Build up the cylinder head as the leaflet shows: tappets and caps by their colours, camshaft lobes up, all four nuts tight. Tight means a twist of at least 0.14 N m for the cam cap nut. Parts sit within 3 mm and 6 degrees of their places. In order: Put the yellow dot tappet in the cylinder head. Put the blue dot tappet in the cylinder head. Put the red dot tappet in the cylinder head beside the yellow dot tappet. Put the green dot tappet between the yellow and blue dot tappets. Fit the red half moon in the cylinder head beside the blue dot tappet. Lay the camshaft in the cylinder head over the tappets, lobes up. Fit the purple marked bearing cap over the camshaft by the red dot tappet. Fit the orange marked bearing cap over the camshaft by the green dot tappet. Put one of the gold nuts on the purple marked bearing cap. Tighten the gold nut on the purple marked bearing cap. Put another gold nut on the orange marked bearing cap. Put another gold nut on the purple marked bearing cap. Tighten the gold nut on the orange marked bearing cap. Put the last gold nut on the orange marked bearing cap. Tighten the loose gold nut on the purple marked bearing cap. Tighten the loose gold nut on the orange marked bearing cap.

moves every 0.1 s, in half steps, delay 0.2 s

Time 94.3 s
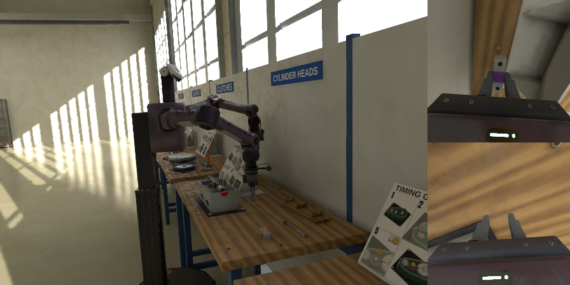C508 R542630614500600500480500402038e487524576 L565593760500600500404500471021e498504789

R497498380500592500500 L454426441500540500500e483434472
R496498382499584502500 L449440444499540502500e482446477
R497498383497572500500 L444448445499542502500
R500500390498558499500 L435460436500548500500
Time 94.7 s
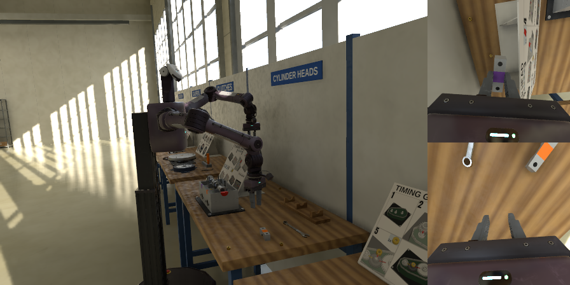C508 R542631586500600501421500439038e478526569 L556575746501600500400501503021e493489785

R498504399498546499500 L424474425500554500500e486464479
R498506413498532499500 L414494418499558502500e489462472
R498508433500522500500 L408514413499560502500e502478471
R498512456500514500500 L410536413499560502500e521502468
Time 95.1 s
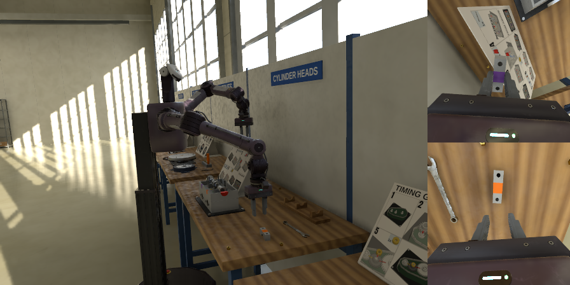C508 R543631565500600500403500474038e476528568 L544568732501600500406501535021e489483783

R498514479498508499500 L415550416499556502500e534514461
R500508493 L418556419499550502500
L418560419498546499500
L416562419498540499500
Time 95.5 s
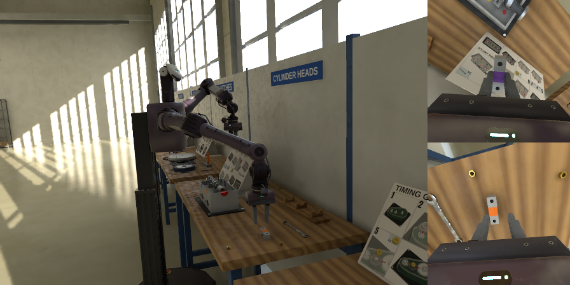C508 R543635553500600500401500487038e478530569 L523576710500600500435499576021e494482774

L416562419499536502500
L422562421499530502500
L428560429497524500500e527528403
R498498503 L440556443498518499500e519526414
